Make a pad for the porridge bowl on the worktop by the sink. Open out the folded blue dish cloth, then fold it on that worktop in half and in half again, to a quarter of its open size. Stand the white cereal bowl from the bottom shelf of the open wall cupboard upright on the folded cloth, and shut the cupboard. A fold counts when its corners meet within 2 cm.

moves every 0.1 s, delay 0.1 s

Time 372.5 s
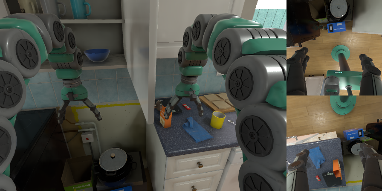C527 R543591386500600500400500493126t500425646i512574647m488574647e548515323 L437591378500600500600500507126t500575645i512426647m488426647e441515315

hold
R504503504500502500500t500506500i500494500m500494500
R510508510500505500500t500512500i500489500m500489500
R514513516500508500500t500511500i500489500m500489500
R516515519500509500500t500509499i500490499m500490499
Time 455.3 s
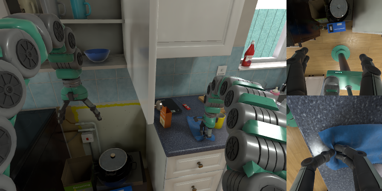C527 R590653421500600503500497600000t500494642i512508644m488508644e579554363 L437591378500600500600500507126t500575645i512426647m488426647e441515315

R500501500t500505498i500496499m500495499
Ri500495499
hold
Rt500506498
Rm500495498
Rt500509496i500493497m500493497
Rt500515492i500488494m500487494
R500502500t500516491i500487494
Rm500486494
hold
R500500500
R500498500
R500496501
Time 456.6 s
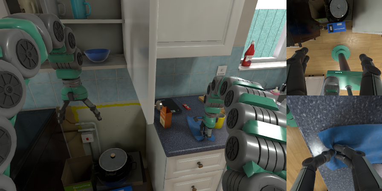C527 R590652421500600504500496600000t500494643i512506644m488507645e579554363 L437591378500600500600500507126t500575645i512426647m488426647e441515315

R500494502
R500491504
R500490505
R500488507
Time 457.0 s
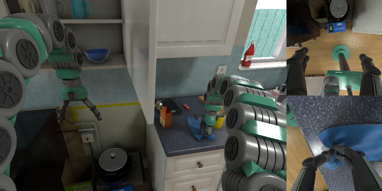C527 R590649422500600504500496600000t500494643i512506644m488507645e578553363 L437591378500600500600500507126t500575645i512426647m488426647e441515315

R500488508
R500491506
hold
hold
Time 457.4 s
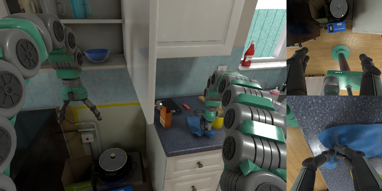C527 R590645425500600504500496600000t500494643i512506644m488507645e578553364 L437591378500600500600500507126t500575645i512426647m488426647e441515315

hold
hold
R500495508
R501488516
R501483524
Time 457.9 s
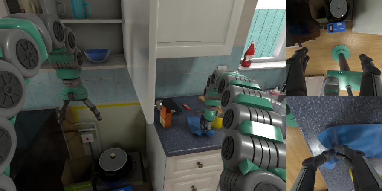C527 R590644427500600503500497600000t500494643i512506644m488507645e578553365 L437591378500600500600500507126t500575645i512426647m488426647e441515315

R502479529501501499500
R502482531
R502487531501501499500
R501497531503501499500
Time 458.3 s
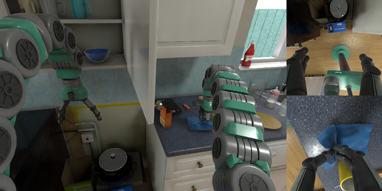C527 R591636438500600504501496600000t500494643i512506644m488507645e576558373 L437591378500600500600500507126t500575645i512426647m488426647e441515315

R500508530505500499500
R500517527505500499500e502522514
R500519525506500499500
R501519522506500499500
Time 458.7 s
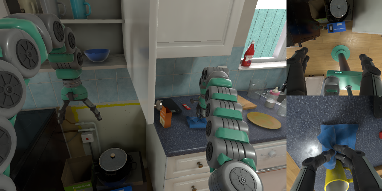C527 R591640450502600509501491600000t500494643i512506644m488507645e575569382 L437591378500600500600500507126t500575645i512426647m488426647e441515315

R500517520505500499500 L500500500
R501515517504500499500
R500513514504500499500
R500507508
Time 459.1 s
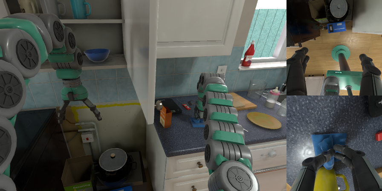C527 R591647458503599515501485599000t500494643i512506644m488507645e575577386 L437591378500600500600500507126t500575645i512426647m488426647e441515315

hold
hold
hold
R501499502
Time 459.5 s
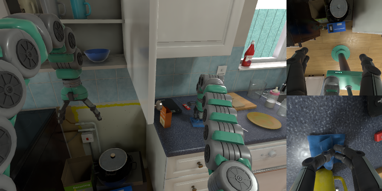C527 R591648459503599517501483599000t500494643i512506644m488507645e575578386 L437591378500600500600500507126t500575645i512426647m488426647e441515315

R500500504
R500501504t500508495i500494497m500493497
R500503502t500494501i500507501m500506501
R500503502t500483503i500516502m500515502
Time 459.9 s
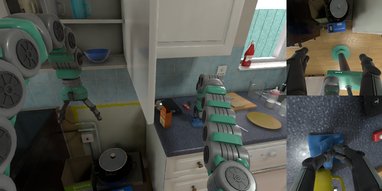C527 R591648461503598517501483599000t500494642i512506644m488507645e575580387 L437591378500600500600500507126t500575645i512426647m488426647e441515315

R500502502t500481503i500518502m500517502
R500502503t500487502i500512501m500512501
R500501503501500500500m500505500
R500500506502500500500t500499500i500501500
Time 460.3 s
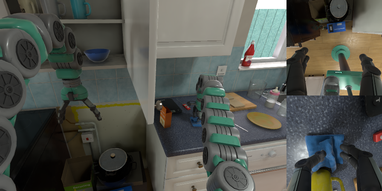C527 R591649462503599517501483599029t500476645i512523646m488523647e575583388 L437591378500600500600500507126t500575645i512426647m488426647e441515315

R500498508504500499500
R501498510505500499500
R500498510505500499500
R500499510505500499500
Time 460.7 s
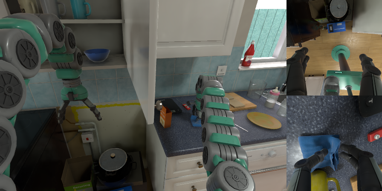C527 R591649465504598522501478598030t500476645i512523646m488523646e575582388 L437591378500600500600500507126t500575645i512426647m488426647e441515315

R500499510505500499500
R500500509505500499500
R500501510505500499500
R499500510505500499500
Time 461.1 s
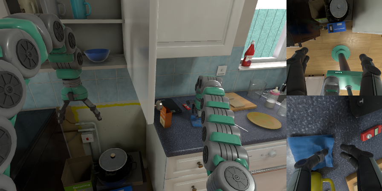C527 R591648469505596528501472596030t500476645i512523646m488523646e574582388 L437591378500600500600500507126t500575645i512426647m488426647e441515315

R500500510505500500500
R500499510
R501498510502500500500t500497500i500503500m500503500
R500490505502500499500
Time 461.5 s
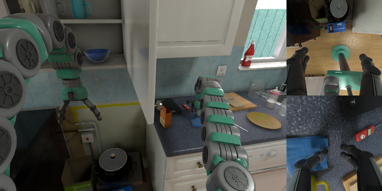C527 R591648474506594533501466594030t500476645i512523646m488523646e574582388 L437591378500600500600500507126t500575645i512426647m488426647e441515315

R500481499503499499500
R499471494504496498500
R500473491503493497500
R499478490500488496500
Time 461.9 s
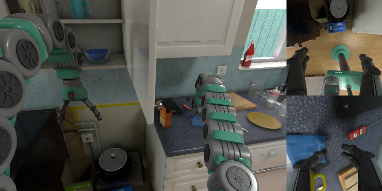C527 R591640473506592538497462593036t500473645i512526646m488526647e574577386 L437591378500600500600500507126t500575645i512426647m488426647e441515315

R499491489496485496500
R499497490495483496500
R499497489495483496500
R498497490495483495500
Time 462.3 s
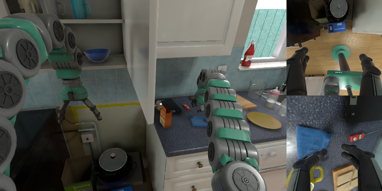C527 R591636469504594535475467591036t500473645i512526646m488526647e575571382 L437591378500600500600500507126t500575645i512426647m488426647e441515315

R498497490495483495500
R498497489495482495500
R498497489494483496500
R499497489494483496500
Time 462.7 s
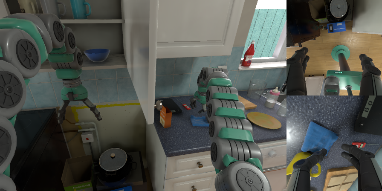C527 R590634464503596529450476583036t500473645i512526646m488526647e576569382 L437591378500600500600500507126t500575645i512426647m488426647e441515315

R498498490495483496500
R498498490495484496500
R498498491496486496500
R498499494496489497500
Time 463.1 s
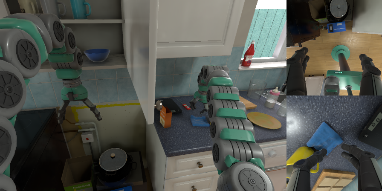C527 R589633460503597523431485571036t500473645i512526646m488526647e576568381 L437591378500600500600500507126t500575645i512426647m488426647e441515315

R499499495497492498500
hold
R500499499500498499500
hold
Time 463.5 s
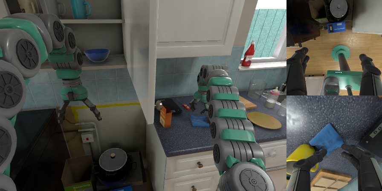C527 R589633458503598520424489565036t500473645i512526646m488526647e576568381 L437591378500600500600500507126t500575645i512426647m488426647e441515315

R500500500500500500500
Rt500498500i500502500m500502500
R500500501500497499500
R500501502500493498500
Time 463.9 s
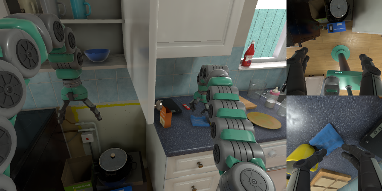C527 R589633458504598521424489564038t500472645i512527646m488527647e576568381 L437591378500600500600500507126t500575645i512426647m488426647e441515315

R500502503500488498500
R500503504500485497500
R501503504500483496500
R502503504500482496500
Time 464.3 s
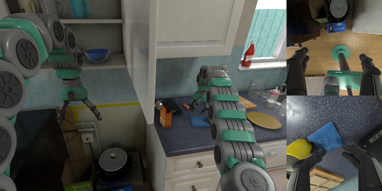C527 R589634459504598521413493549040t500471645i512528646m488528647e577570382 L437591378500600500600500507126t500575645i512426647m488426647e441515315

R501504504500482496500
R501504505500482496500
R501502505500482496500
R501502505501482496500
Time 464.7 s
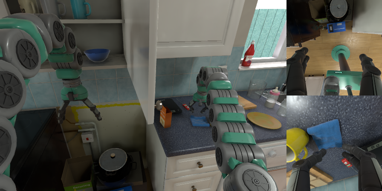C527 R589635461504597522403498525040t500471645i512528646m488528647e578573383 L437591378500600500600500507126t500575645i512426647m488426647e441515315

R501502504501483496500
R500503504500485496500
R501501503500488497500
R500502502500492498500
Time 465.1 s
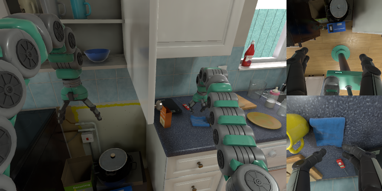C527 R589636463504597524400504502040t500471645i512528646m488528647e579576384 L437591378500600500600500507126t500575645i512426647m488426647e441515315

R500501501500496499500
hold
R500500500
hold
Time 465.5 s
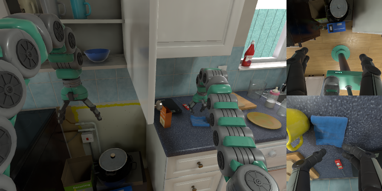C527 R589636463504597524400505497040t500471645i512528646m488528647e580578385 L437591378500600500600500507126t500575645i512426647m488426647e441515315

R500501499t500503500i500498500m500497500
R502509494499499503500t500505500i500495500m500495500
R504517489498499506500
R505522489496499506500i500498500
R502519492496499504500t500509497i500493498m500493498
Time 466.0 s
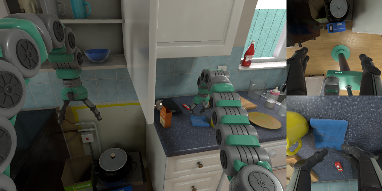C527 R590640461500597522400501496032t500475645i512524646m488524647e582576383 L437591378500600500600500507126t500575645i512426647m488426647e441515315

R502519496496500503500t500501500i500499500m500499500
R502518498496500502500t500498501
R501518499496500501500m500503501
R500516502497500501500
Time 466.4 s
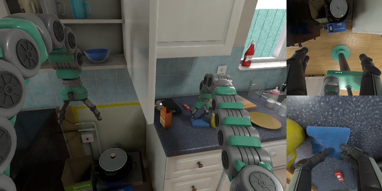C527 R591648459496599517400496496026t500478645i512522646m488521646e585581385 L437591378500600500600500507126t500575645i512426647m488426647e441515315

R501508508501501501500
R503504515505502502500
R504502520508502502500t500499500
R504502521508502502500
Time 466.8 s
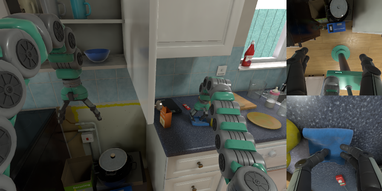C527 R591651462494598517400495497029t500477645i512523646m488523647e587588387 L437591378500600500600500507126t500575645i512426647m488426647e441515315

R505502521508503502500
R506502520509503502500i500501501
R508502519509503502500t500498501
R509502518509502502500t500497501
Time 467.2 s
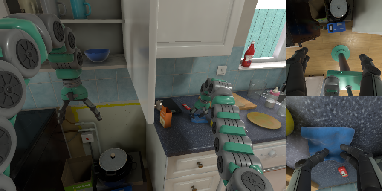C527 R593651470493596528400492500028t500477645i512523646m488523647e589593388 L437591378500600500600500507126t500575645i512426647m488426647e441515315

R508502517509502502500
R507500514508502501500
R504491508506501501500
R502480503506500500500t500497501
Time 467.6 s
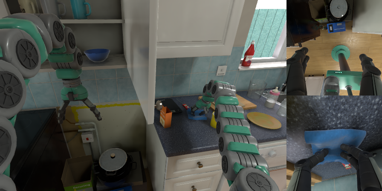C527 R597651477491592539401490502029t500477645i512523647m488523647e592592387 L437591378500600500600500507126t500575645i512426647m488426647e441515315

R502467499506500498500t500499501
R504460497506500495500t500501500
R507458499505499490500
R511464501504497486500
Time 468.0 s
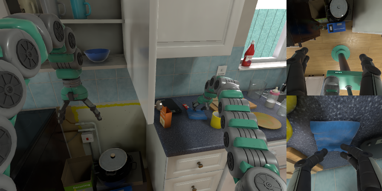C527 R598639477494588546400492501032t500475646i512524647m488523647e591580382 L437591378500600500600500507126t500575645i512426647m488426647e441515315

R516467504504496483500
R522472504504495483500
R529480505504493485500
R532486504503491487500
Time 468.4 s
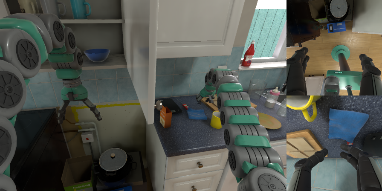C527 R605626478510585551401514496031t500475646i512524647m488523647e588574380 L437591378500600500600500507126t500575645i512426647m488426647e441515315

R529491504502492490500
R520492503502494494500
R511498501501497497500
R504500500
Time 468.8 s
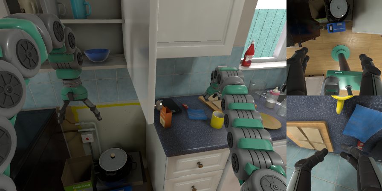C527 R616621480516581556405528486031t500475646i512524647m488523647e593577380 L437591378500600500600500507126t500575645i512426647m488426647e441515315

hold
R501501500
hold
hold
